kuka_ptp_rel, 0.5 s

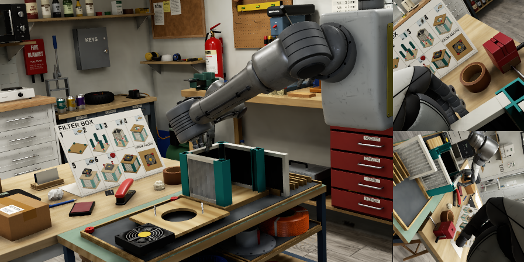R joints 19 68 6 94 104 -77 -87, 624 -522 342, 57 1 -82, 5 100 5, 25, tips 14 22 134, 16 80 135, 7 47 80, -11 43 71. L joints 59 23 -68 90 26 -80 78, 707 -11 175, 1 0 -100, -100 -2 -1, 19, tips 15 -31 134, 27 -66 136, 7 -67 135, -11 -46 60. Torso joints 801. Base. Camera -586 1201 617, 72 -66 -21, -69 -73 -7

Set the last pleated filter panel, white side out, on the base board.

R: PTP_REL {A1 -0.04, A2 0.02, A3 0.03, A4 0.05, A5 0.01, A6 0.01, A7 0.02}
R: GRIP(25.1)
L: PTP_REL {A1 -0.01, A2 0.02, A3 0.00, A4 0.06, A5 -0.02, A6 -0.03, A7 0.02}
L: GRIP(31.2)
L: SET_thumb({thumb_x -0.8, thumb_y 3.8, thumb_z 1.0})
L: SET_index({index_x -1.3, index_y -8.6, index_z 0.0})
L: SET_middle({middle_x 0.0, middle_y -6.7, middle_z 0.1})
L: SET_ring({ring_x 0.0, ring_y 2.0, ring_z 8.9})
